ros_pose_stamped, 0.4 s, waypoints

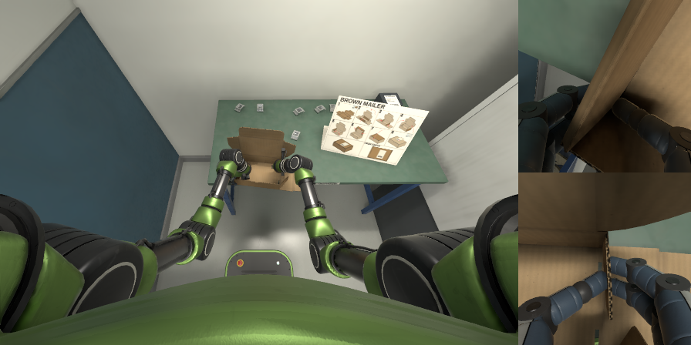R 589 -119 49, 48 -9 -87, -1 -100 10, 0, tips 0 -4 140, 12 10 146, -12 8 146. L 512 116 24, -7 30 -95, 23 -92 -30, 10, tips 0 16 142, 12 -14 146, -12 -8 145. Base. Head 0 62. Camera 93 0 913, 47 0 -88, 0 -100 0
right_pose: {position: {x: 0.5888, y: -0.1191, z: 0.0490}, orientation: {x: 0.968, y: 0.007, z: 0.246, w: 0.047}}
right_gripper: {position: 0.0000}
right_thumb: {thumb_x: 0.0000, thumb_y: -0.0039, thumb_z: 0.1397}
right_index: {index_x: 0.0115, index_y: 0.0097, index_z: 0.1463}
right_middle: {middle_x: -0.0115, middle_y: 0.0084, middle_z: 0.1462}
left_pose: {position: {x: 0.5122, y: 0.1162, z: 0.0244}, orientation: {x: -0.981, y: -0.121, z: 0.019, w: 0.153}}
left_gripper: {position: 0.0096}
left_thumb: {thumb_x: 0.0000, thumb_y: 0.0157, thumb_z: 0.1425}
left_index: {index_x: 0.0115, index_y: -0.0140, index_z: 0.1461}
left_middle: {middle_x: -0.0115, middle_y: -0.0082, middle_z: 0.1449}
base: {forward: 0.0000, left: 0.0000, turn_left: 0.000}
head: {pan: 0.001, tilt: 1.082}

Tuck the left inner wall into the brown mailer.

right_pose: {position: {x: 0.5842, y: -0.1183, z: 0.0316}, orientation: {x: 0.971, y: 0.010, z: 0.234, w: 0.043}}
right_thumb: {thumb_x: 0.0000, thumb_y: 0.0167, thumb_z: 0.1280}
right_index: {index_x: 0.0115, index_y: -0.0148, index_z: 0.1345}
right_middle: {middle_x: -0.0115, middle_y: -0.0155, middle_z: 0.1340}
left_pose: {position: {x: 0.5148, y: 0.1178, z: 0.0249}, orientation: {x: -0.984, y: -0.113, z: 0.015, w: 0.140}}
left_gripper: {position: 0.0342}
left_thumb: {thumb_x: 0.0000, thumb_y: 0.0299, thumb_z: 0.1444}
left_index: {index_x: 0.0115, index_y: -0.0231, index_z: 0.1448}
left_middle: {middle_x: -0.0115, middle_y: -0.0264, middle_z: 0.1447}
